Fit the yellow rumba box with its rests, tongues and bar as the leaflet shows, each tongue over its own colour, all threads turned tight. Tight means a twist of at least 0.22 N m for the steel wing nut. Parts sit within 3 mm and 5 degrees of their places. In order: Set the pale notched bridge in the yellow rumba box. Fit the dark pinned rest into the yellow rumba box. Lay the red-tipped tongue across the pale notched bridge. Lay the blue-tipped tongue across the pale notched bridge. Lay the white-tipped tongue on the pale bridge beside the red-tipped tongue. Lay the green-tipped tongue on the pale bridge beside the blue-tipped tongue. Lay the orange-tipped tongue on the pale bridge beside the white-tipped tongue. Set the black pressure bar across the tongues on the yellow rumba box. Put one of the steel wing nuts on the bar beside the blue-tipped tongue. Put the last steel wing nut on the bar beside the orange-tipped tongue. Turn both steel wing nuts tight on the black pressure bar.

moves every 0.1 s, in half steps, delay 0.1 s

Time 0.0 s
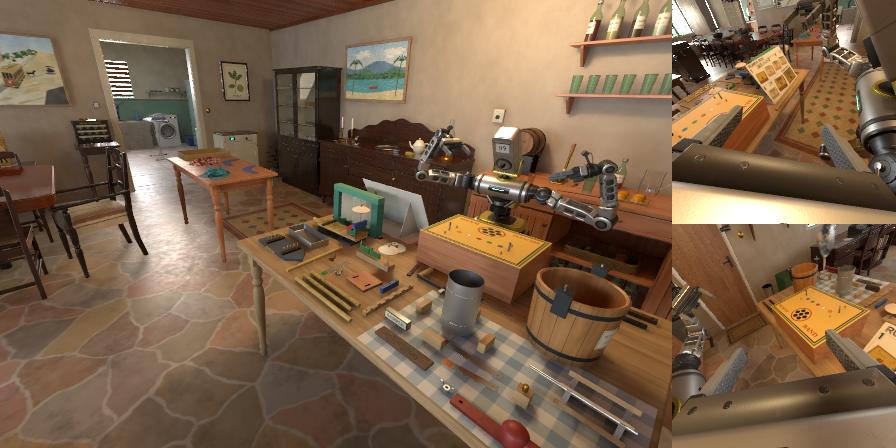C523 R671572679525539412404502473110e641617752 L766589625411531533543535583110e840639611

hold
R500496500 L500496500
R500486500e500486500 L500486500e500486500
R500472500e500470502 L500470500e498472500
R500458500e500458502 L500458500e498458500
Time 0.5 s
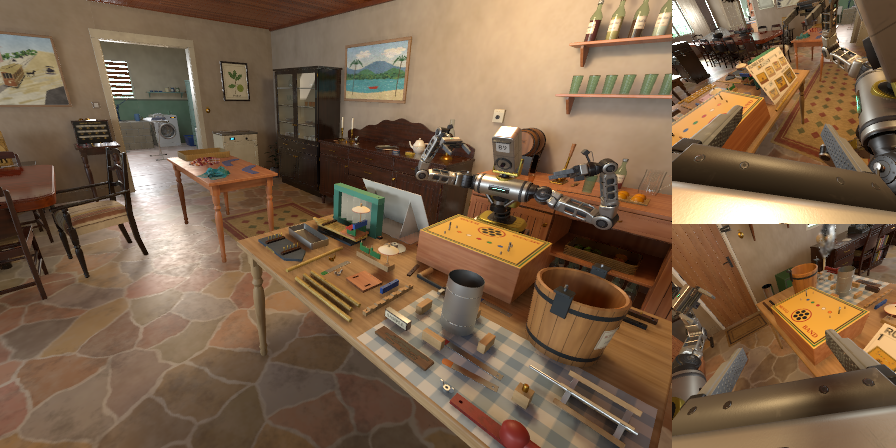C523 R671569679525539412404502473110e641613752 L766585625411531533543535583110e840635611

R500450500e500450498 L500450500e502450502
R500444500e501446494 L500444500e504442501
R500448500e501450496 L500448500e504446501
R500458500e500458500 L500460500e500458500
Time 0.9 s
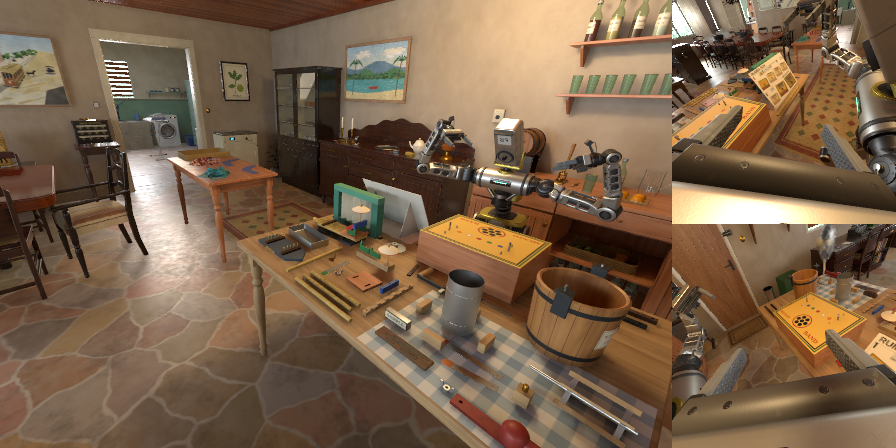C523 R671557679525539412404502473110e642602752 L766574625411531533543535583110e841623611

R500460500e500460500 L500460500e500462500
R500460500e500460500 L500460500e500460500
R500462500e500462500 L500462500e500462500
R500464500e500464500 L500464500e498464500
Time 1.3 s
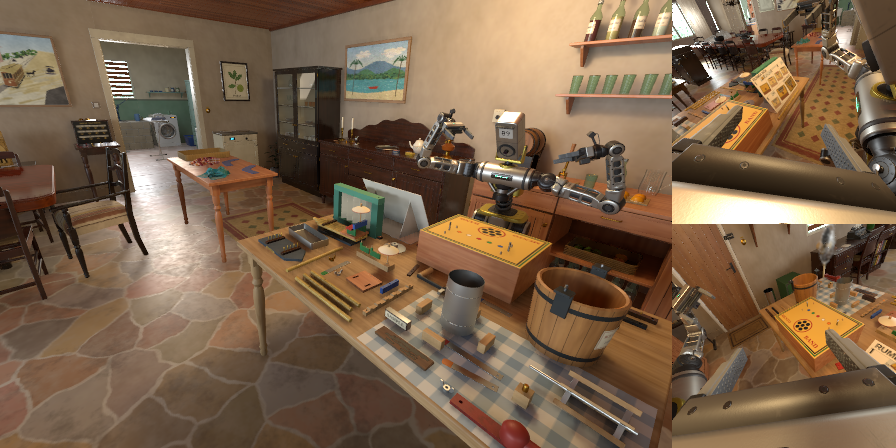C523 R671549679525539412404502473110e642594752 L766565625411531533543534583110e841615611

R500460500e500458500 L500458500e500460500
R500460500e500458502 L500460500e498460498
R500470500e499468506 L500470500e495472497
R500484500e499482506 L500484500e494488499
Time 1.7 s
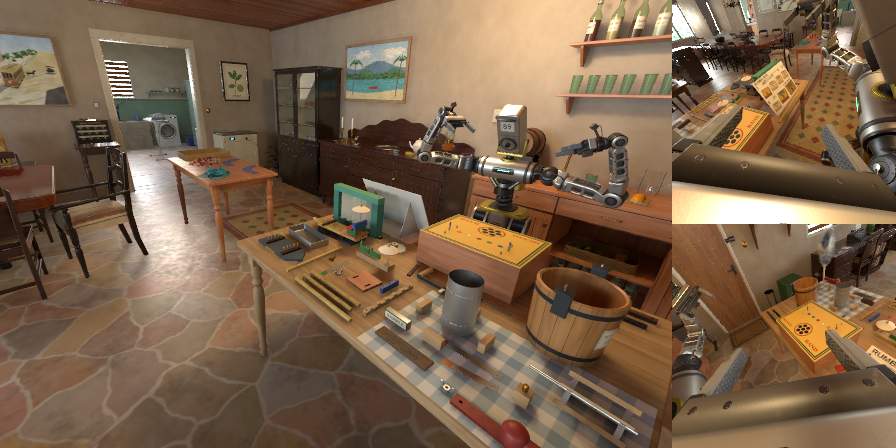C523 R671541679525539412404502473110e642585752 L766557625411531533543535583110e840607611

hold
L500500500
hold
hold
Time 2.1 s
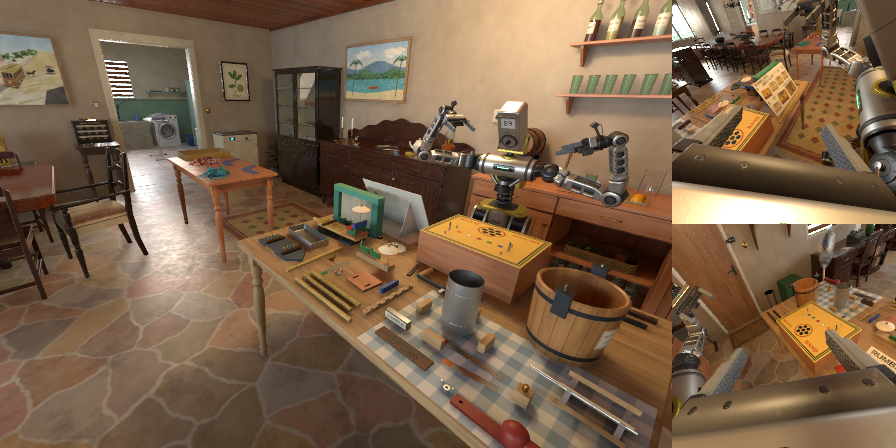C523 R671540679525539412404502473110e641585753 L766557625411531533543534583110e840607611

R500500500 L500500498
R498510498502504502500 L494512491500494498500
R495524497506510501500 L488528480499488496500
R491544494513516502500 L479552463501480492500
R486562490517522503500 L470574448502472487500
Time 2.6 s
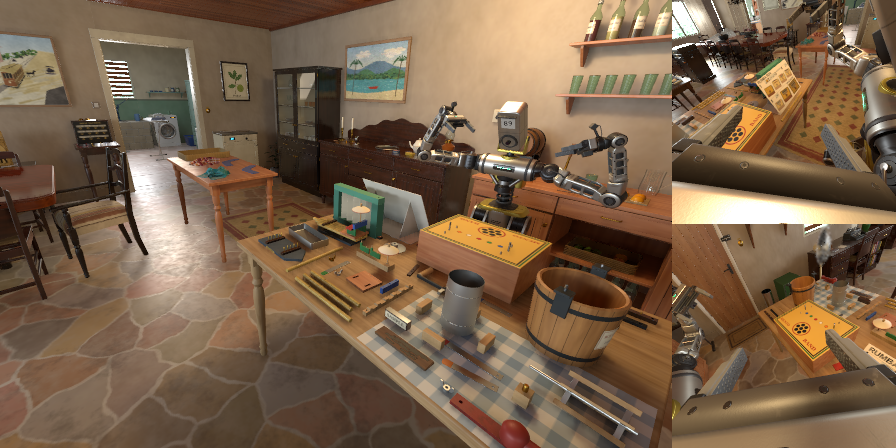C523 R670544679521542412402502478110e641586755 L764561622410533528539534586110e838611611

R482574489519526503500 L467586441503468485500
R482578491521530502500 L467588439503466485500
R482578491520530500500 L467590439506464487500
R484580491520530500500 L467590439508464486500
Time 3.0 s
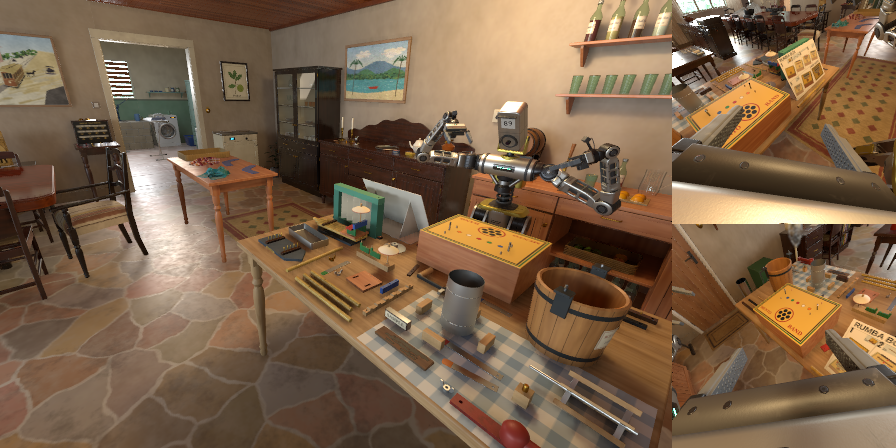C523 R666560676502555416400502499110e642588759 L757580609410542507520528594110e836623614

R482580493522530500500 L467588439508464486500
R482578493522528498500 L469586439510464488500
R484578493522528496500 L469586441510466490500
R486580492522530496500 L469586441513466492500
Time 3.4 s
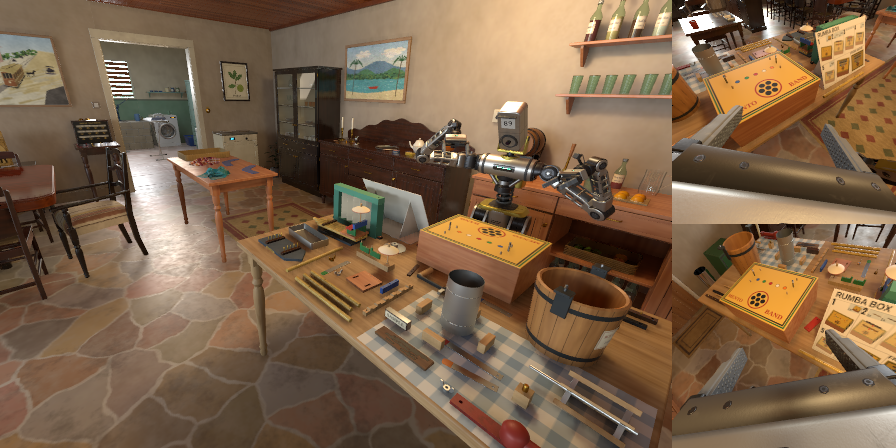C523 R662578675485568428402501521110e642590758 L750599596415551487497520598110e836630619

R486580492521530494500 L471586442513464494500
R485578495519528493500 L471584442515464493500
R487574494519526493500 L468578449515464495500
R489568496517524495500 L466568457515466495500
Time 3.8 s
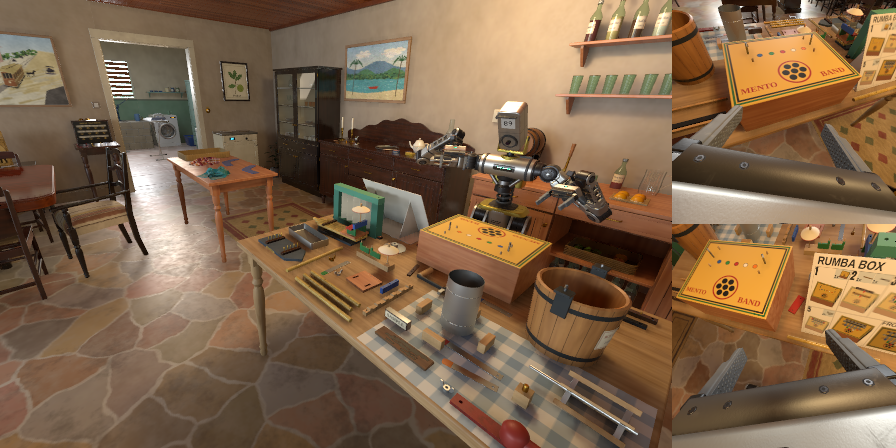C523 R659595673475578443409501542110e641592754 L743618584424558471472511595110e837632621

R491550496513520496500 L462550480517468493500
R496530499508512497500 L458524504518470489500
R498514500504506497500 L459490532518476487500e432480441
L463462555516484485500e406486440
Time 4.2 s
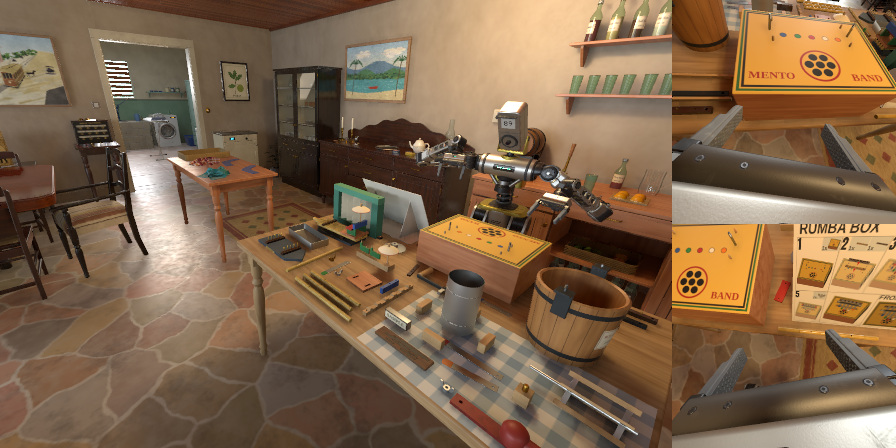C523 R658604672471584454415500553110e641594751 L734626582436567463451502587110e828628611

L466444571513492483500e390478441
L469436577511496482500
R500500500 L471434578511496482500e384440452
L473434574511498484500e403416461
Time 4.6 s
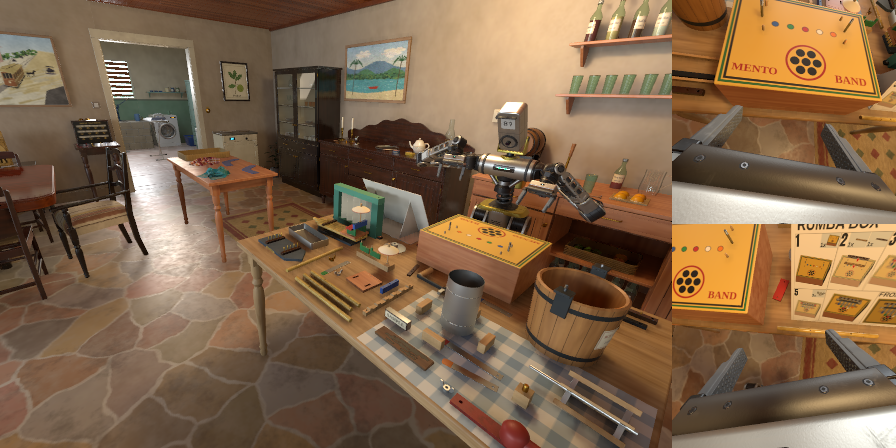C523 R658605672471584454416500554110e641594751 L727614597447578466446500584110e803620600

L478448559508498488500e434420473
L487466539506498491500e461440485
L493482519e482466493
L497492507
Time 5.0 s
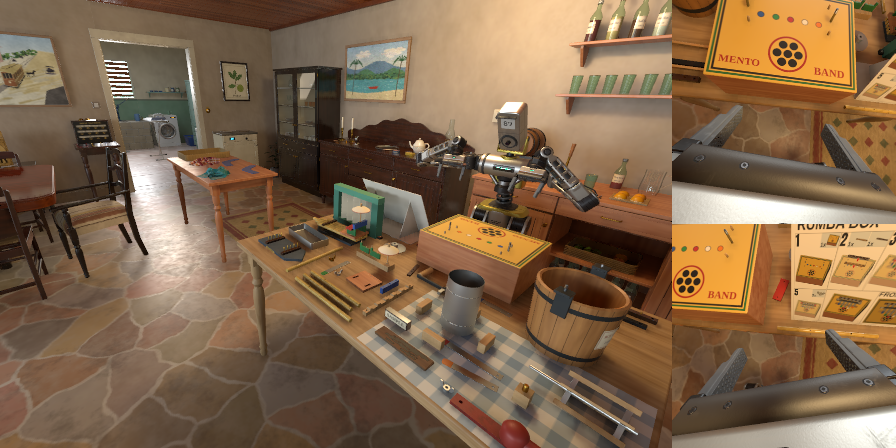C523 R658605672471584454416500553110e641594751 L723605608455584469444500583110e793606596

hold
hold
B500500499
B498500493
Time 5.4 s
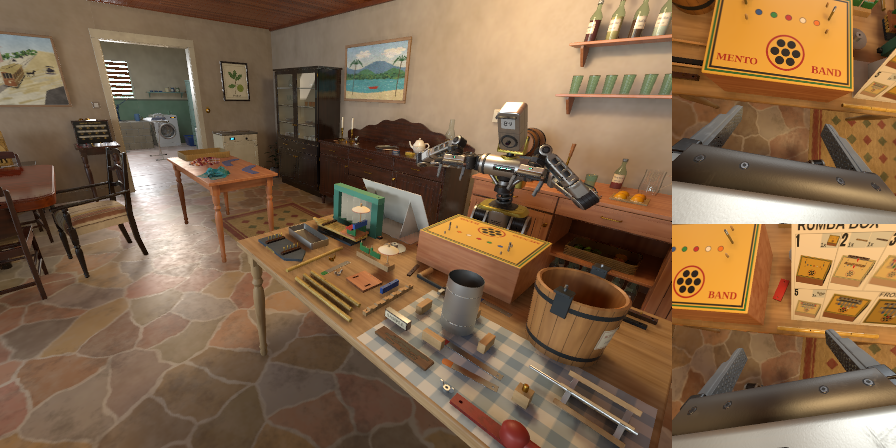C523 R658605672471584454416500554110e641594751 L723604609455584470444500583110e792606596

B496500484
B494500473
R498500502 L498500502 B491500463
B489501454
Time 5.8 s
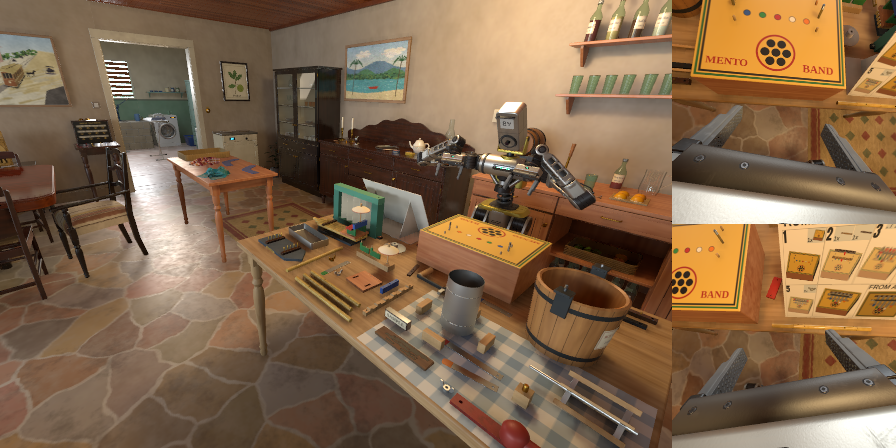C523 R656605682467584457420500560110e645594762 L716605614453584473451500587110e785606596

B487501446
B486501438
R500500502 B484501432
L498498502 B483501427
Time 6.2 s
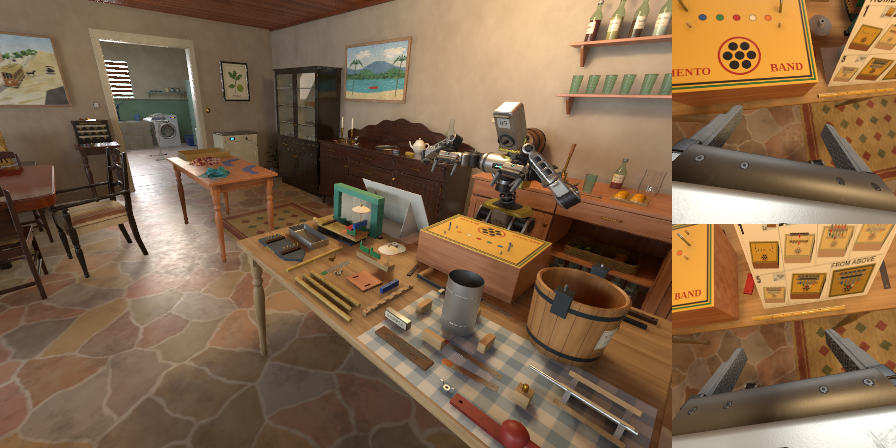C523 R657605707460584463432500573110e661594787 L703605628449584482467500595110e767606598

B482501424
B481501421
B481501420
L500500500 B482502421
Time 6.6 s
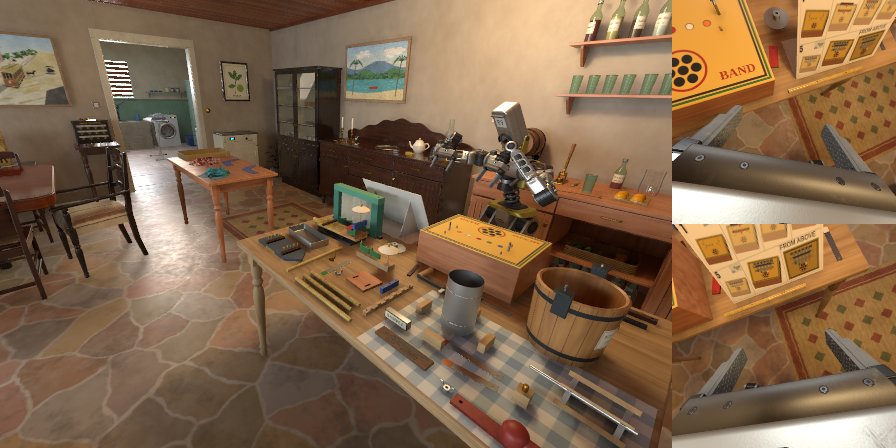C523 R664605738452584473451500587110e686594815 L690604651446584495491500600110e745606606

B482502423
B482501426
B484501430
B485501436
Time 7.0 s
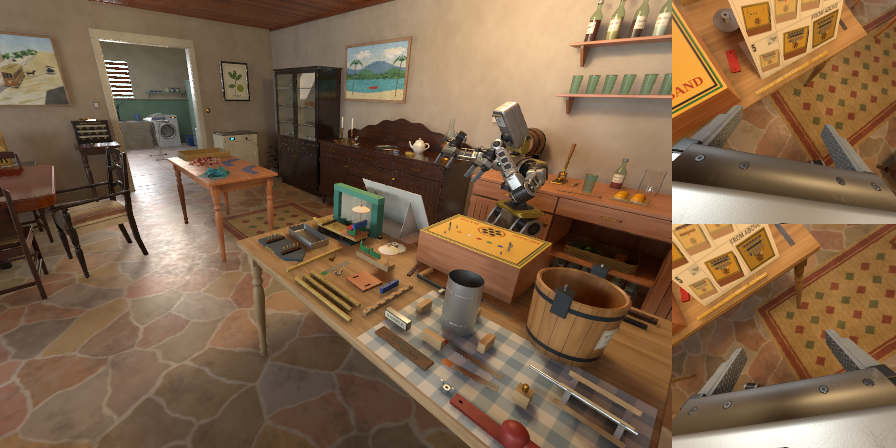C523 R677605764448584485472500596110e716594834 L683604674446584507513500599110e726606618

B487501443
L502500498 B488500451
B491500459
L500500498 B493500469
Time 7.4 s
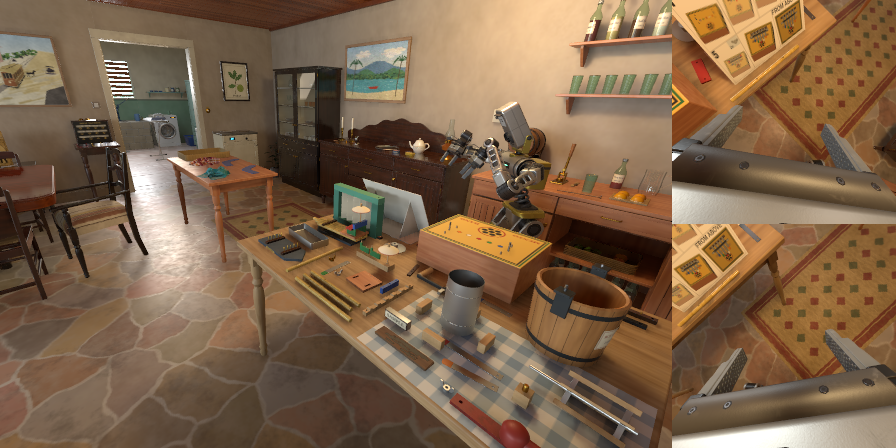C523 R689605781446584493487500599110e739594844 L681604690448584515528500596110e715606628

R498500498 B495500479
L500500498 B497500490
R500500498 L502500498 B501500496
B507500496
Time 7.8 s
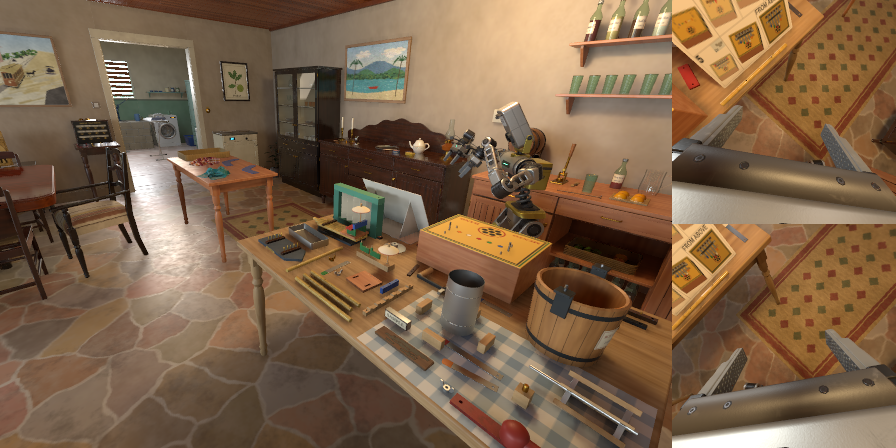C523 R693605784446584495491500600110e745594846 L681604694448584518532500595110e713606631

R498502498 B514500492
B520500487
B526500482
B532499478
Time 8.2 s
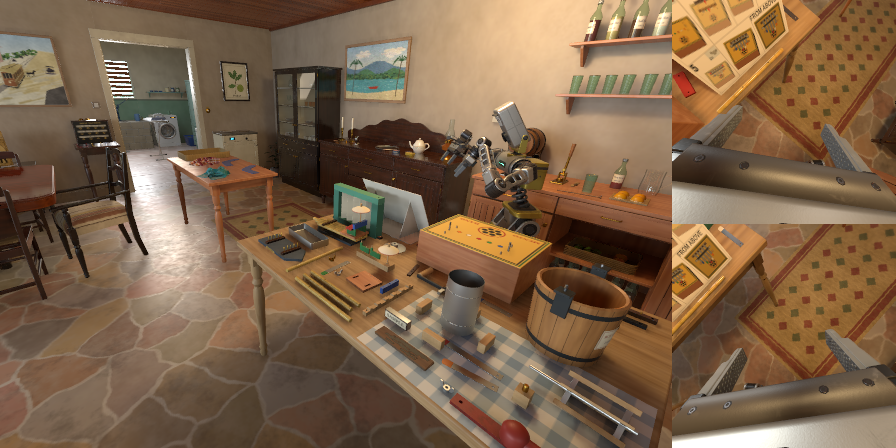C523 R687605789446584497495500600110e741594848 L672604699449584520536500593110e701606635

R498500502 B538499475
L496500503 B544499471
B549499468
B554498464
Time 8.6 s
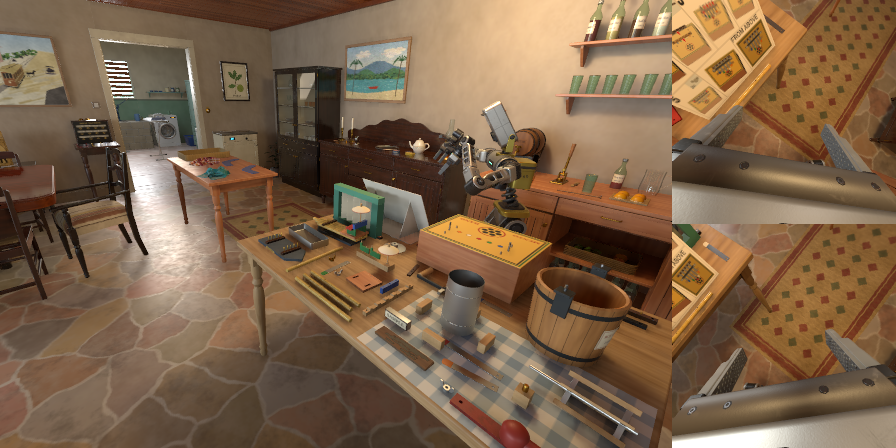C523 R674605801446584502504500600110e733594855 L651604713451584524544500590110e675606646

B558498462
B562498459
B565497457
B568497455
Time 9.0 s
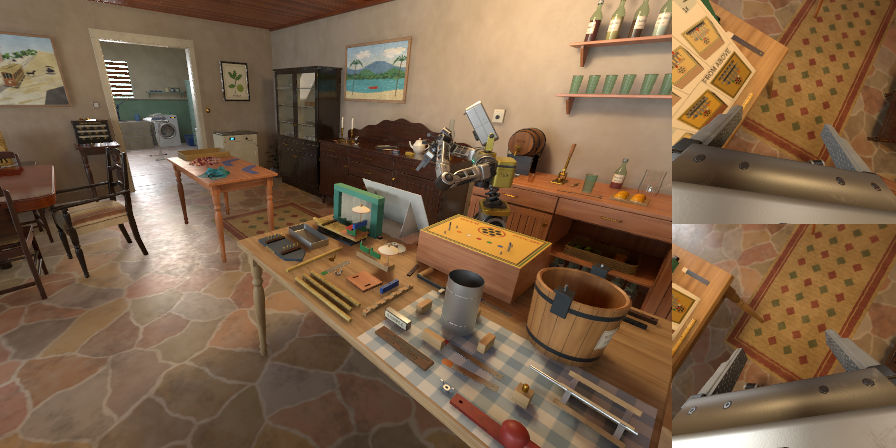C523 R657605820446584509516500599110e723594866 L624604735454584530555500584110e640606666

B570497454
B571497453
B572497452
B572497452
